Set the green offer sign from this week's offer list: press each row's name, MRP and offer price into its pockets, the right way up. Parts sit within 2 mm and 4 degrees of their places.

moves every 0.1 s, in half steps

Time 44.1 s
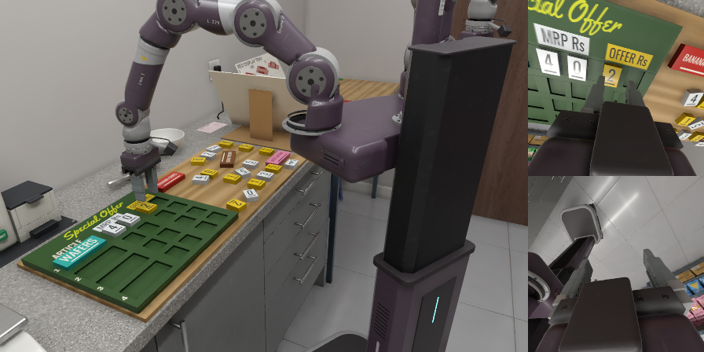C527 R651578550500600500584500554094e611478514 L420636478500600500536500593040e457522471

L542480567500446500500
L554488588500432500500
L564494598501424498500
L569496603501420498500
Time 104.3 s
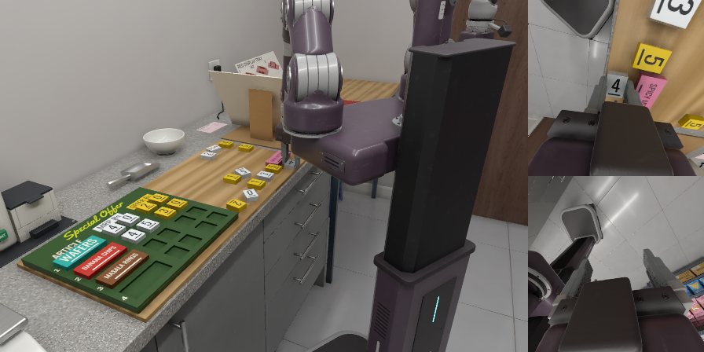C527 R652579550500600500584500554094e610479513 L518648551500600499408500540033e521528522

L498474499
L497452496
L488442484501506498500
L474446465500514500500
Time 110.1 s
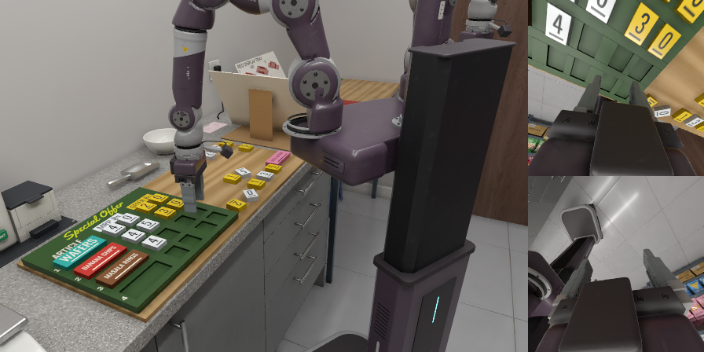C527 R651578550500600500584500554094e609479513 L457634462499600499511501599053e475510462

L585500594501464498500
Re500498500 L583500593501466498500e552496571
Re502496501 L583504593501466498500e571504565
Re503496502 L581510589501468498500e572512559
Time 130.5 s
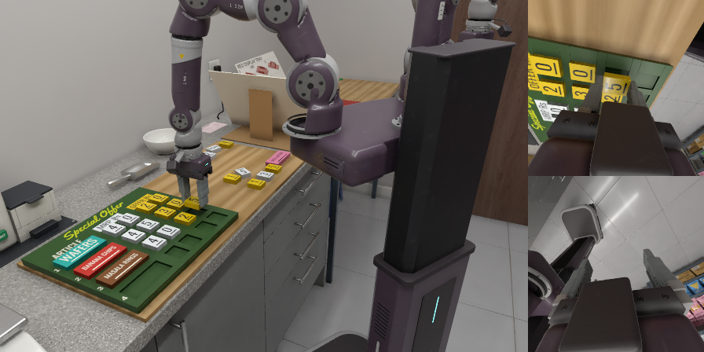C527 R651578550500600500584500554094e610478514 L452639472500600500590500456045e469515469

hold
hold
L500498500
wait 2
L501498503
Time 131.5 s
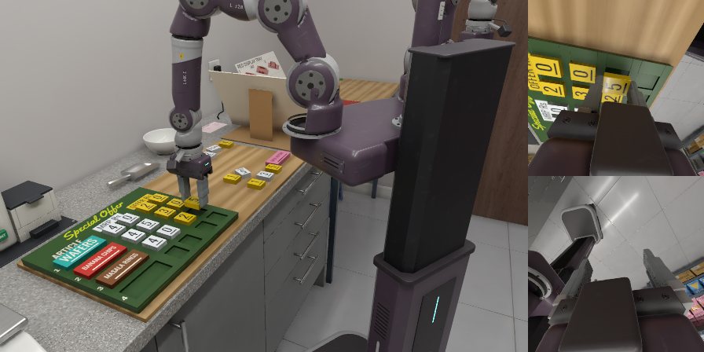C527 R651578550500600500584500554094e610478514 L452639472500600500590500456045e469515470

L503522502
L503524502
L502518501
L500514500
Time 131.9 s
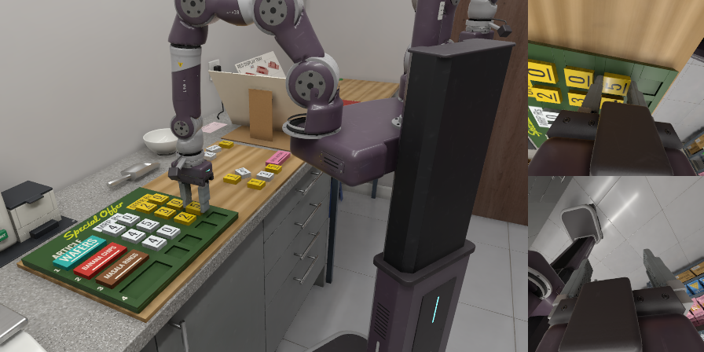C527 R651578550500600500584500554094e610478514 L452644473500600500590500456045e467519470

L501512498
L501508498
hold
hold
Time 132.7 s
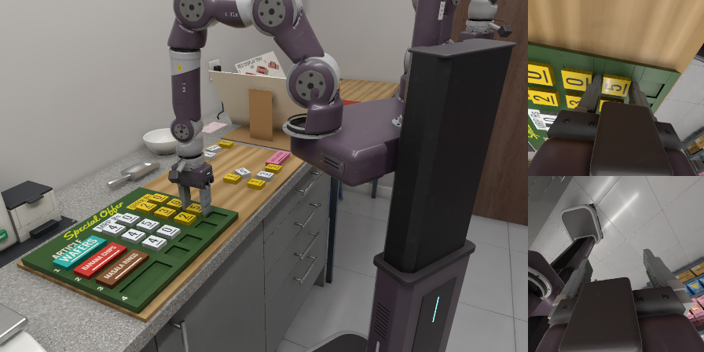C527 R651578550500600500584500554094e610478514 L452646473501600500590499456052e466521471

hold
L500484500
L500460500
L505448507
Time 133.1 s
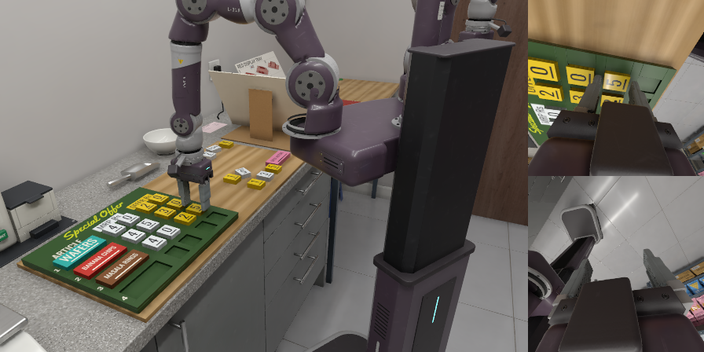C527 R651578550500600500584500554094e610478514 L452641473500600500590500456052e468517470

L516454520
L531468543
L545482567
L555490586
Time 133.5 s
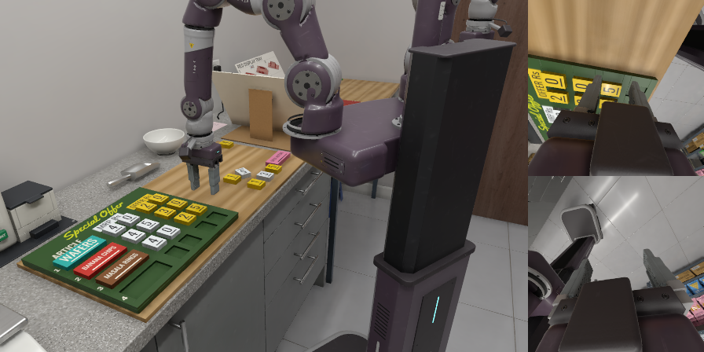C527 R651578550500600500584500554094e610478514 L459635483500600500590500456052e475511476

L563494597
L567496602
L569498603
L569498603
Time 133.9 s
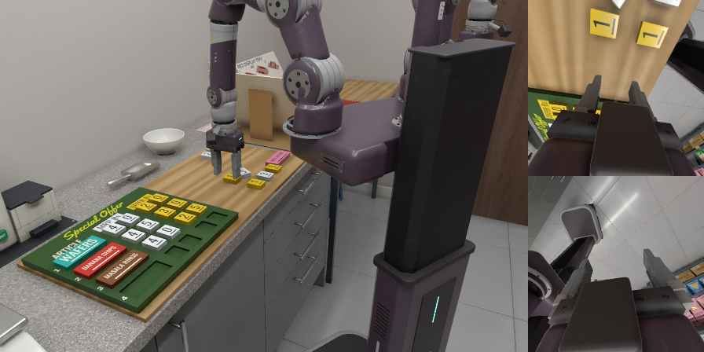C527 R651578550500600500584500554094e610478514 L472634505500600499590500456052e484510492

L567498602
L569500603501498498500
L568500604
L569500603
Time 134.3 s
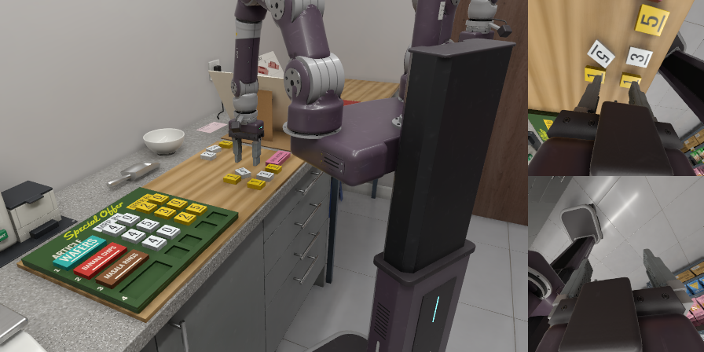C527 R651578550500600500584500554094e610478514 L485634527499600499590500457052e496511506

L569500603
L569502603
L569504603
L565510596
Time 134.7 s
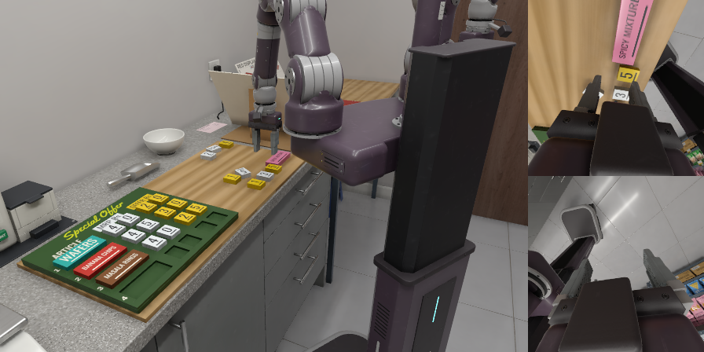C527 R651578550500600500584500554094e610478514 L499635548499600499590500457052e507516517

L557518587
L544522568
L533524548
L519520527
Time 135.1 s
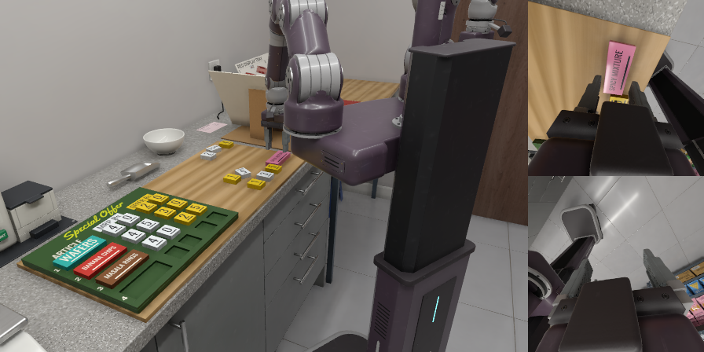C527 R652579550500600500584500554094e610478514 L507639562500600499590500457052e514524524

L508510511
hold
hold
hold
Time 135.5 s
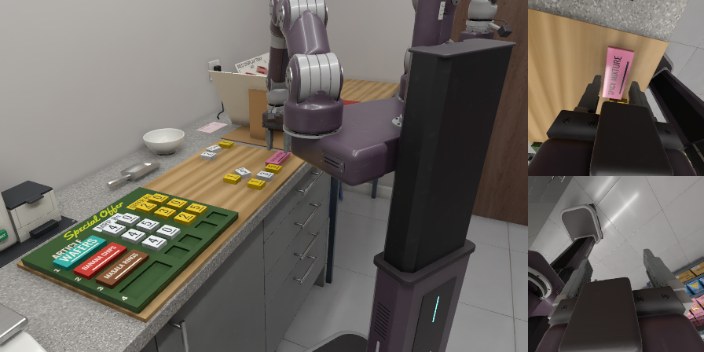C527 R651579550500600500584500554094e610478514 L507640563500600500590500457052e514525525

hold
hold
L498500495
hold
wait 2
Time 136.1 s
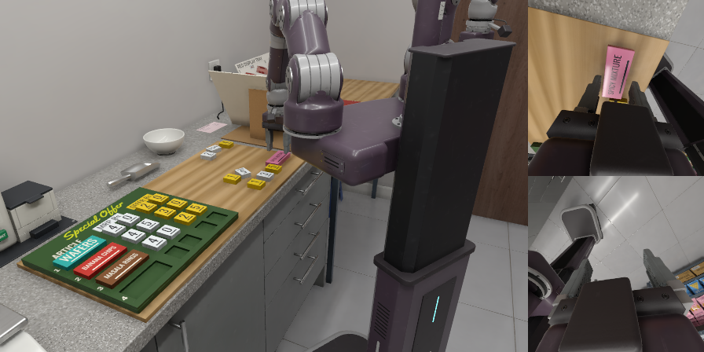C527 R651579550500600500584500554094e610478514 L507640562500600500590500457052e514525525

L500514500
L499530502
L500536500
L498530499
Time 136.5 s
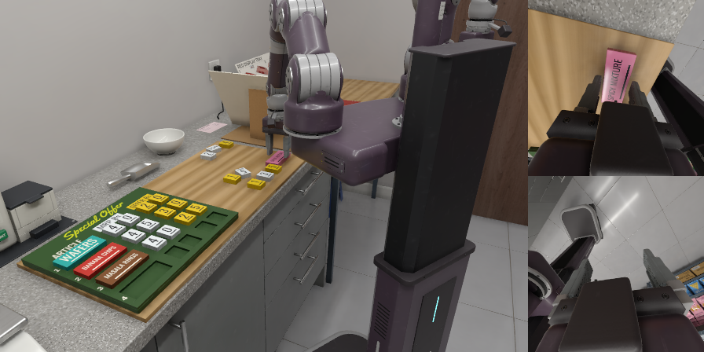C527 R652579550500600500584500554094e610478514 L507645563500600499590500457052e514530527

L499516497
L500504496502498501460
L499498497502500501460
L499498497500500500490
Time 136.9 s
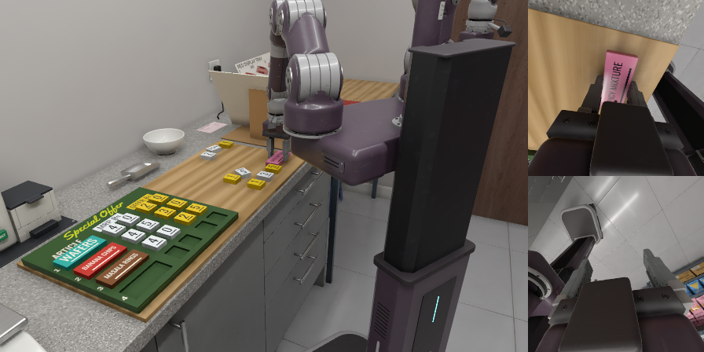C527 R651579550500600500584500554094e610478514 L507648563500600500591500458045e514531528

L498498499500500500490
L498494499500500500490
L498474499
L498452495
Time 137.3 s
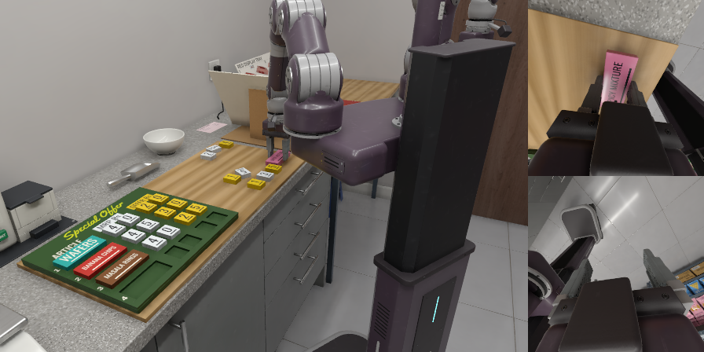C527 R651579550500600500584500554094e610478514 L507646563500600500591500458045e514530527

L493442480
L483444461
L467458431
L454474406
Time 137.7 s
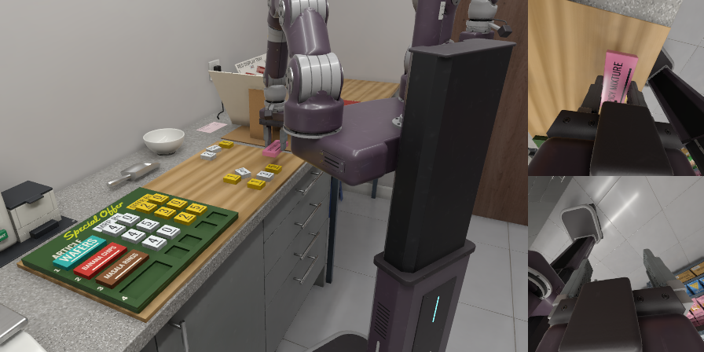C527 R652579550500600500584500554094e610478514 L504635555500600500591500458045e512519521

L446484387500500500500
L442490378
L441494375
L441498375
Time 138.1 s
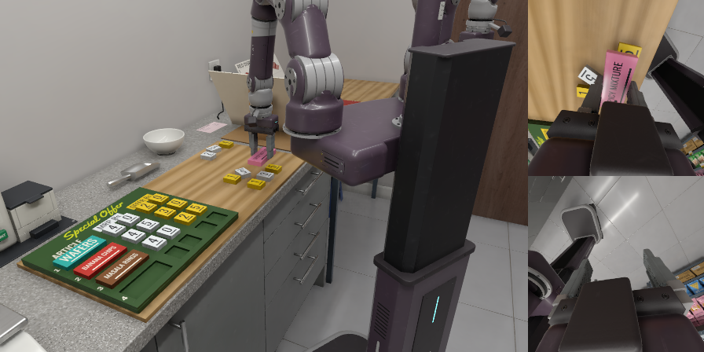C527 R651578550500600500584500554094e610478514 L493633531500600501591500457045e503511509

L441498375
L441500375
L441500375
Re502500501 L441500375e448496416
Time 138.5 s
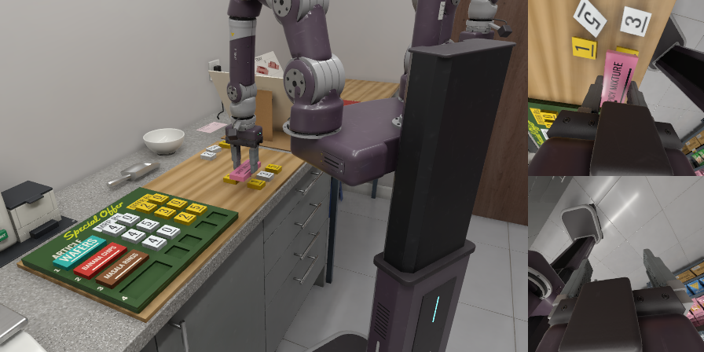C527 R651578550500600500584500554094e610478514 L482633506500600501590500457045e491508495

L441500375e454498406
Re497502498 L442500374e462502401
L444500375498502499500e461502402
L441498375e462502405
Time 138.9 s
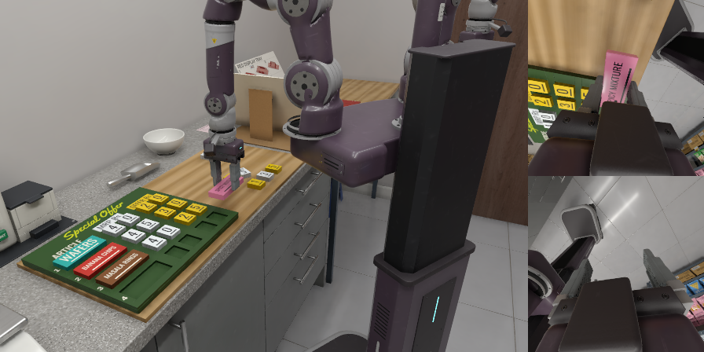C527 R651578550500600500584500554094e610479514 L471633480501600501591500458045e483508475

L441500375e465504407
Re498500499 L444502375e473508409
L440500374
L441500375
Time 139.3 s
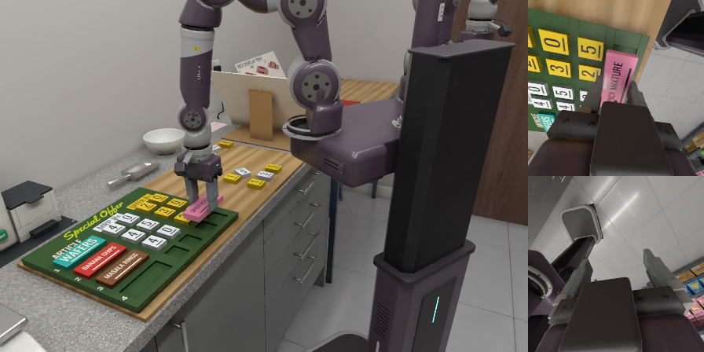C527 R651578550500600500584500554094e610479514 L459633454501600501590500457045e478509455

L441500375497502501500
L443500376
L440504377
L442508378
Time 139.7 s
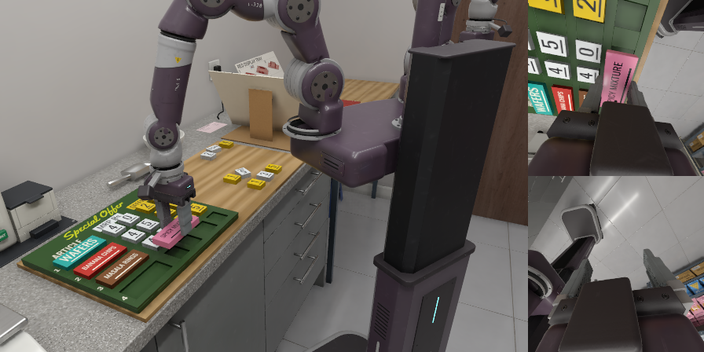C527 R651578550500600500584500554094e610479514 L448633428501600501590500456045e474514439

L445514389498500503500
L454518403
L467522429
L478522453497500501500
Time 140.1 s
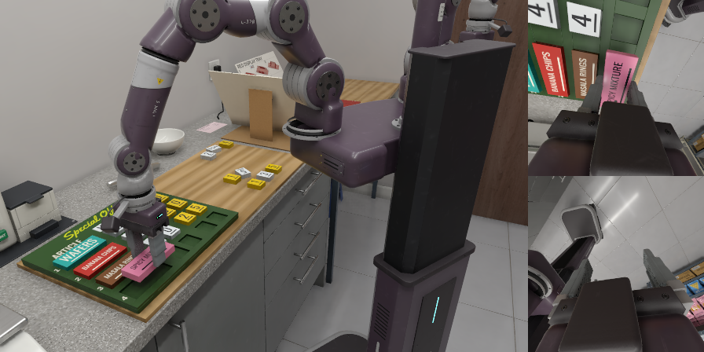C527 R651578549500600500584500554094e610479514 L439637408500600501590500456045e471522427

L489514478
hold
hold
hold
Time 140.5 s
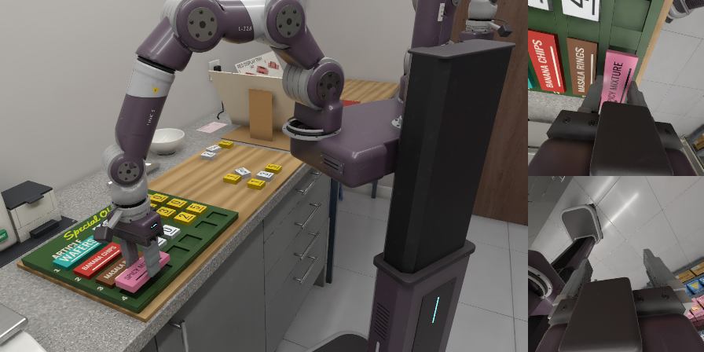C527 R651578550500600500584500554094e610479514 L438639405500600500590500456045e470524426

hold
hold
L501498503
L502498505
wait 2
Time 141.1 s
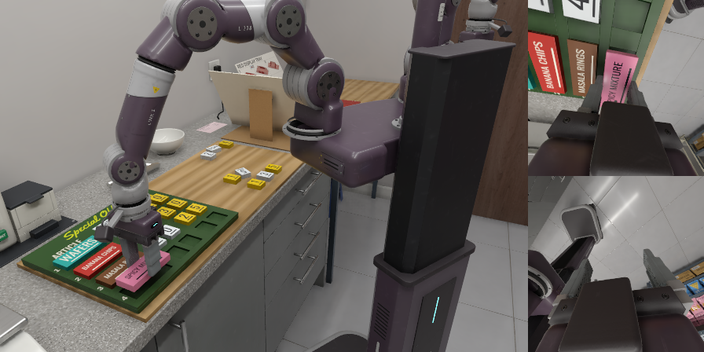C527 R651578549500600500584500554094e610479514 L438639405500600500590500456045e470524426

hold
L503508499
L504518500
L504520500
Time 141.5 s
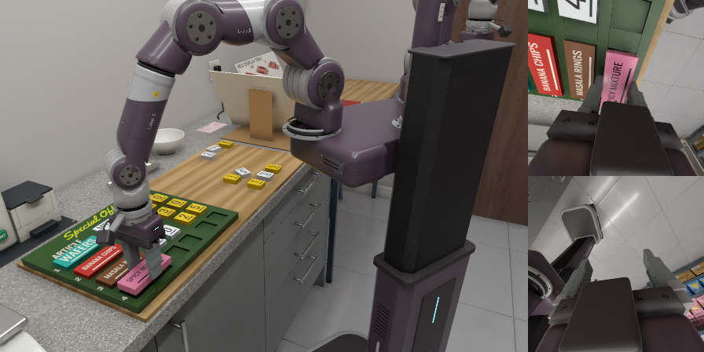C527 R651578549500600500584500554094e610479514 L438642405500600500590500456045e470526425

L502518501
L502514501
L501514503
hold
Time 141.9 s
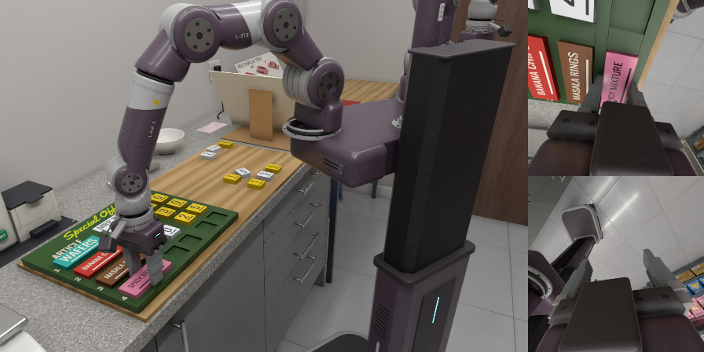C527 R651578550500600500584500554094e610479514 L438645405500600499590500456045e469529425

hold
hold
L501502503503500499514
L501502503503500499507
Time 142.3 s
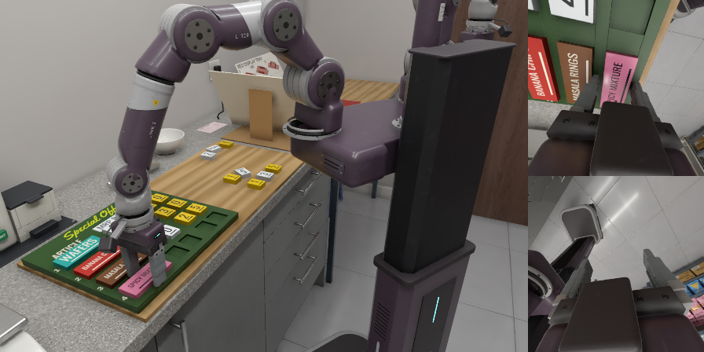C527 R651578550500600500584500554094e610479514 L438645405500600500590500456059e468529425

L500496500
L502472501
L503450504500498500500
L505448516500488500500
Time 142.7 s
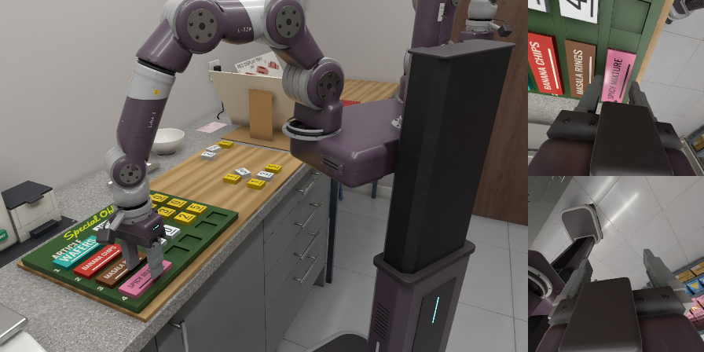C527 R651578549500600500584500554094e610479514 L438639405500600500591500458052e470525425

L507462532500474500500
L514476553498454499500
L518486574499436497500
L524490589501422498500
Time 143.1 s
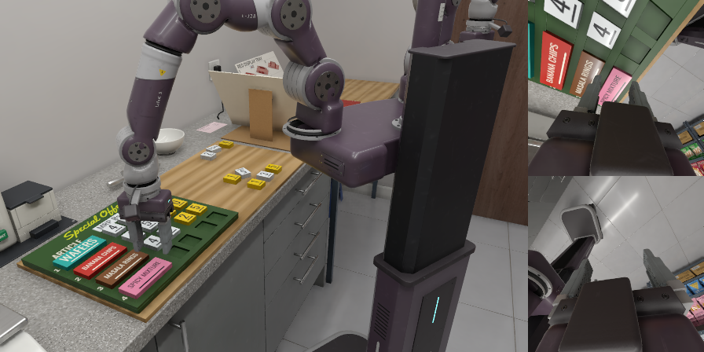C527 R651578549500600500584500554094e610479514 L441634418500600500600500493052e472518432

L524494596500416500500
L525496599500414500500
L526498597501414498500
L526498597503412499500
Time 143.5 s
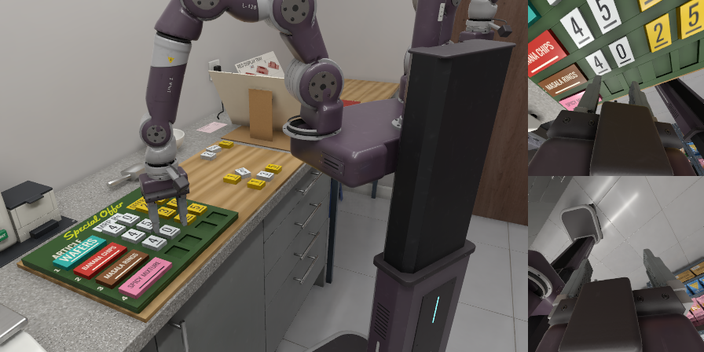C527 R651578550500600500584500554094e610479514 L445634438500600499585501553052e472514444

L528500598503412499500
L527500600501412498500
L525500599501414498500
L525500599503414499500
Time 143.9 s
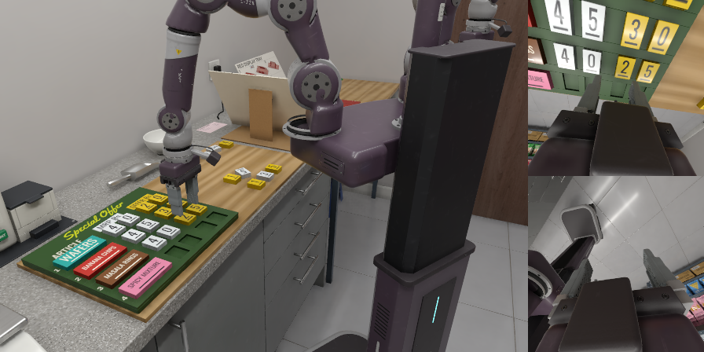C527 R651578550500600500584500554094e610479514 L450634459500600499537501593052e473512458

L525498599502412501500
L525500599501412498500
L524504596503414499500
L524510589503422499500
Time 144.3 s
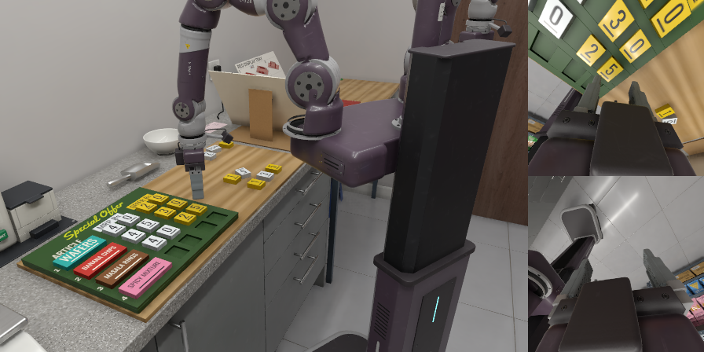C527 R651578550500600500584500554094e610479514 L454635479500600499475501597052e475511472

L521514576502432501500
L514516556502450501500
L509516537503466499500
L505510519
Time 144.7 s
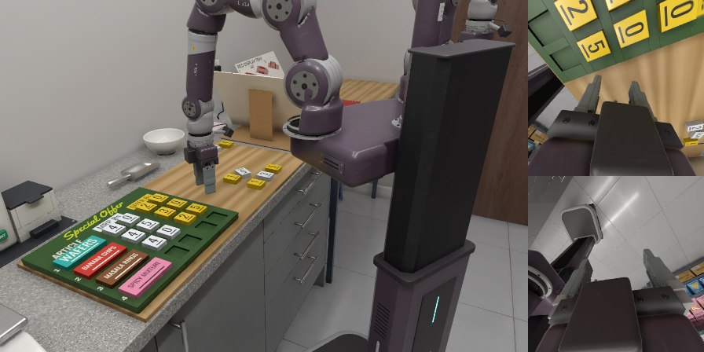C527 R651578550500600500584500554094e610479514 L457638489500600499445500583052e476514481

hold
L499498502502500501500
hold
L500500500500500500500
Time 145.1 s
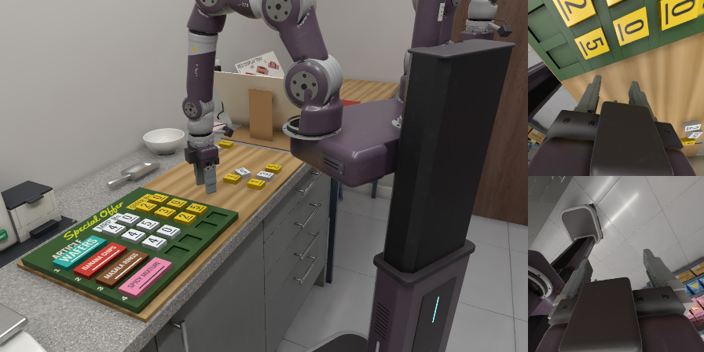C527 R651578550500600500584500554094e610479514 L457638490500600500445500583052e476515482

hold
hold
hold
L501498498
B502497500
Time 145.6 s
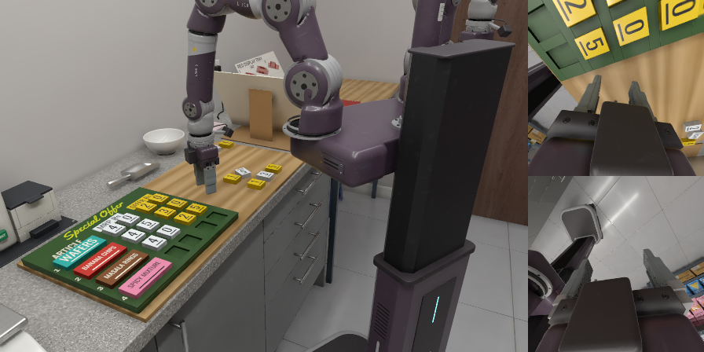C527 R651578550500600500584500554094e610479514 L457638490500600500445500583052e476515482

B507488500
B514476500
B521465500
B527455500
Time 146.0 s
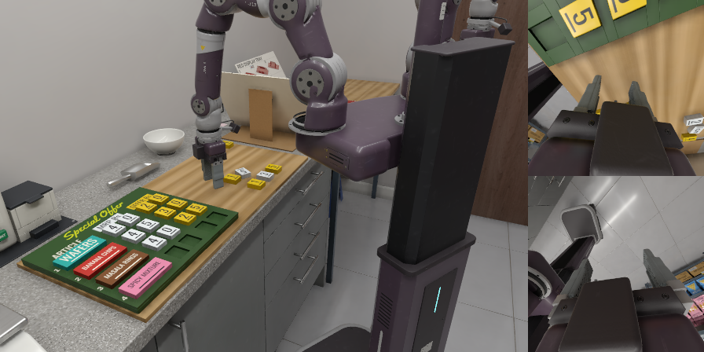C527 R657578560500600501584499554094e615479523 L462638501500600501445500583052e480515491

B531449499
B532446499
B531448500
B528453500
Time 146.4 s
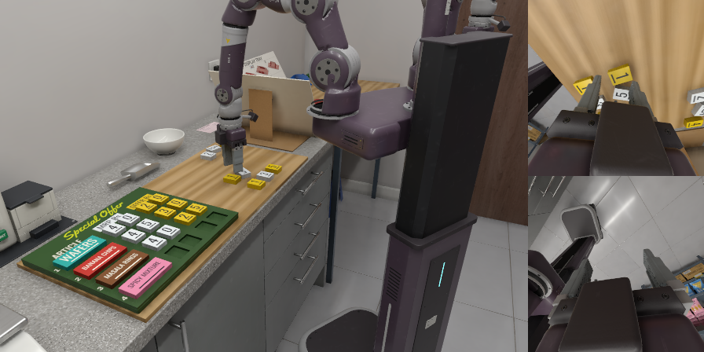C527 R669579585500600500584500554094e626479545 L474638525500600500445500583052e492515514

B524461500
B517472500
B510484500
hold
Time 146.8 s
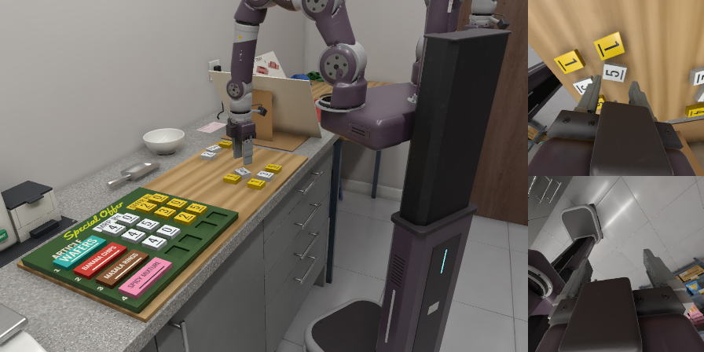C527 R674579596500600500584500554094e632479558 L480638536500600500445500583052e498515527

hold
hold
hold
hold
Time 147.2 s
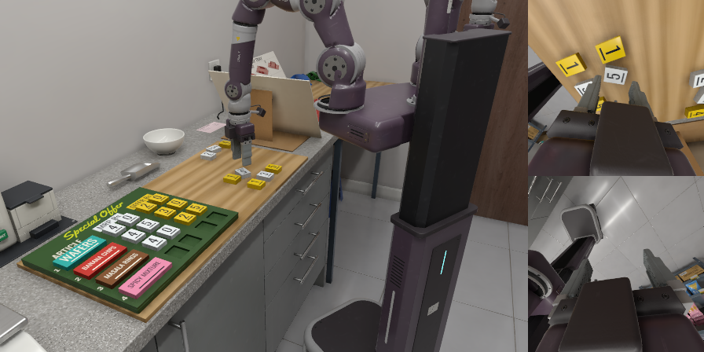C527 R673578594500600500584500554094e632479559 L479638535500600500445500583052e498515527

hold
hold
hold
hold
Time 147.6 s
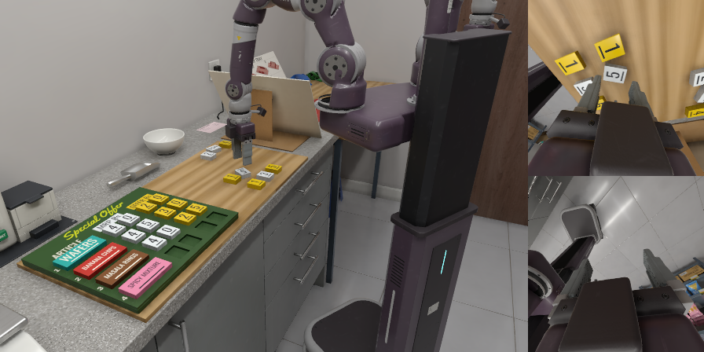C527 R674578595500600500584500554094e632479559 L479638535500600500445500583052e498515527

L498526495
L499550493
L501550494
L499534497
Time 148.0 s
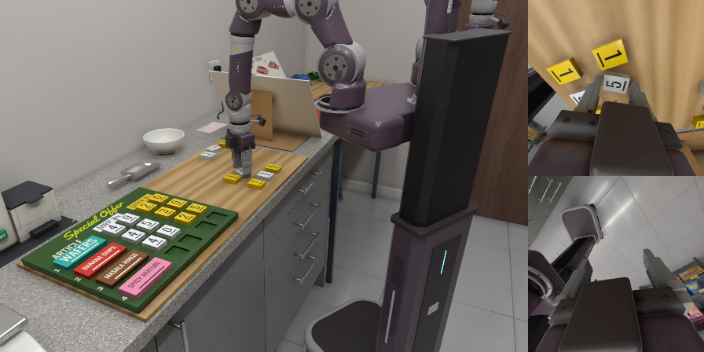C527 R674578595500600500584500554094e632479559 L479646534500600500445500583052e494521528

L501518498
L504506497500500500460
L503498499500500500460
L501498498500500500460
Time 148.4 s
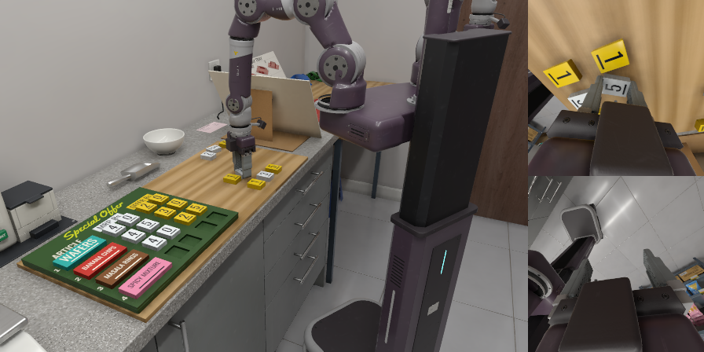C527 R674578595500600500584500554094e632479559 L479648534500600500445500583045e493523528

L500498500500500500490
L500494500500500500490
L500474500500500500490
L499454497500502500500
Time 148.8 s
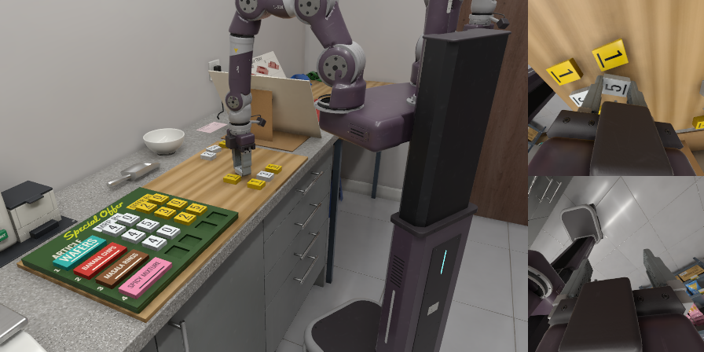C527 R674578595500600500584500554094e632479559 L479645534500600500445500583045e494522528

L495444484500512500500
L489446462500526500500
L478460433500546500500
L469476407500564500500
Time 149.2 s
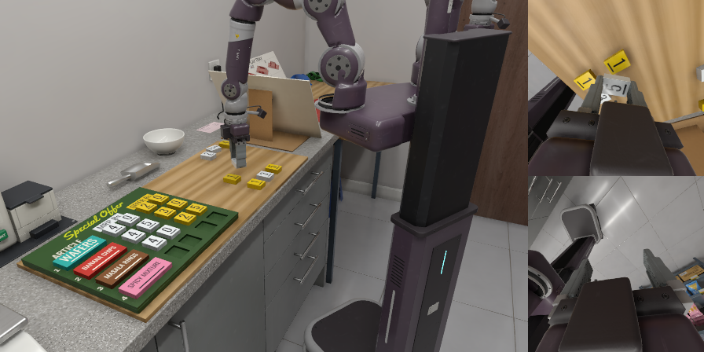C527 R674579595500600500584500554094e632479559 L476635524500600501467499594045e497513520

L464488388500578500500
L461492377498584499500
L460496375497588501500
L462498376497588501500
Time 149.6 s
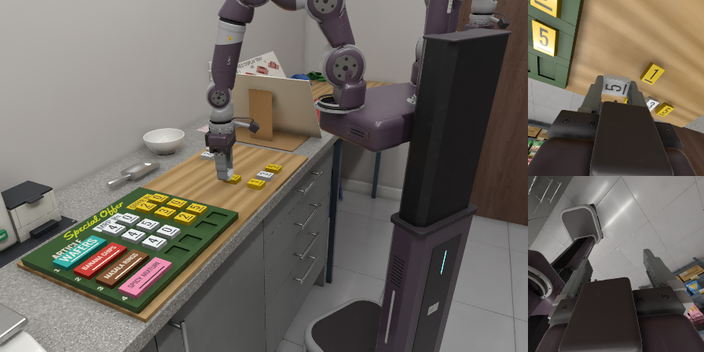C527 R674578595500600500584500554094e632479559 L469634499500600502527498596045e494512503

L461500377499588502500
L461500377498586503500
L460500375496588503500
L460500375496588503500
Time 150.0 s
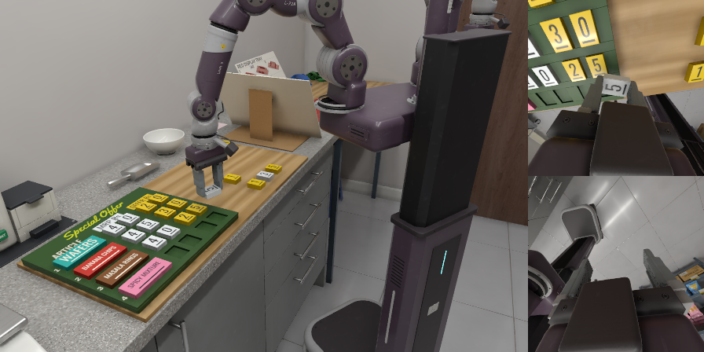C527 R674578595500600500584500554094e632479559 L461634473500600501579499562045e493515486

L461502377497588501500
L461502377499588502500
L459504376498588503500
L461508377498586503500
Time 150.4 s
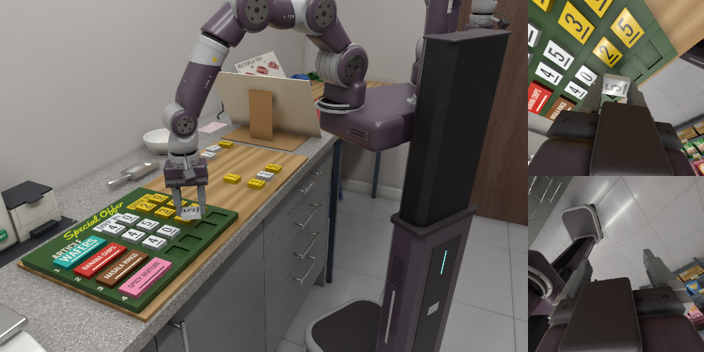C527 R674578594500600500584500554094e632479559 L454634448500600501600499503045e491522472

L466514389498578503500
L471520404499568502500
L477522430496552503500
L484522454496534503500
